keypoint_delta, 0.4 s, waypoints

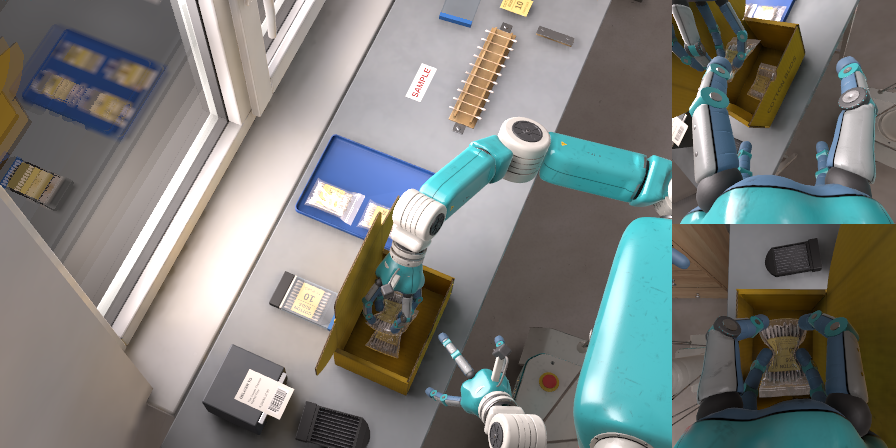R 42 1664 550, -24 79 -56, -41 44 80, 46, tips 0 -30 123, 30 0 123, 0 30 123, -29 0 123. L 172 1649 452, -27 67 69, 81 -23 54, 126, tips 0 73 123, 73 0 123, 0 -73 123, -73 0 123. Base. Camera 1808, -3 92 40, 100 3 0

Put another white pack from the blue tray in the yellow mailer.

R499561500502498496499502503t500500500i500500500m500499500r501500500 L500500500 B500500500
